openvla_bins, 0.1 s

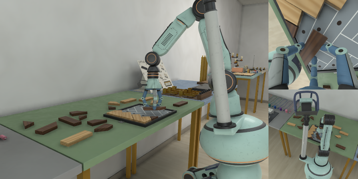R 100 91 1138, 1 100 -1, -10 1 100, 46, tips 0 -35 147, 23 17 145, -23 17 145. Base. Camera 1130, 2 -99 -17

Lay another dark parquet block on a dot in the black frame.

126 130 120 123 125 127 56 128 128 128 128 128 128 128 128 128 128 128 128
